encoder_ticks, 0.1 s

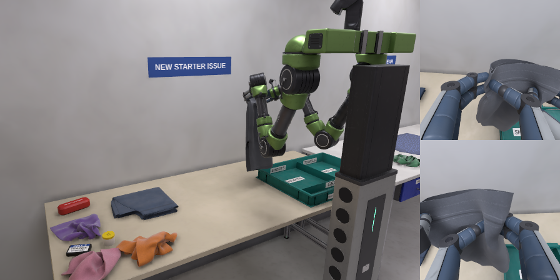R joints -14 19 131 33 -87 96, 617 -46 530, 84 8 -53, 7 -100 -4, 1, tips 0 -8 141, 12 9 144, -12 11 144. L joints -13 22 133 33 -92 99, 616 57 556, 85 -7 -53, -6 -100 4, 0, tips 0 6 140, 12 -10 144, -12 -10 144. Torso joints 788. Base. Camera -791 1157 815, 82 -49 -28, -51 -86 0
1894,2263,3542,2425,1054,3146,1,0,-8,141,12,9,144,-12,11,144,1902,2303,3558,2422,1007,3175,0,0,6,140,12,-10,144,-12,-10,144,788,0,0,2048

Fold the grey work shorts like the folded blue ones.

1893,2263,3543,2424,1053,3146,0,0,15,127,12,-11,134,-12,-10,134,1903,2302,3559,2423,1006,3175,0,0,-14,128,12,10,135,-12,10,135,788,-4,-56,2048
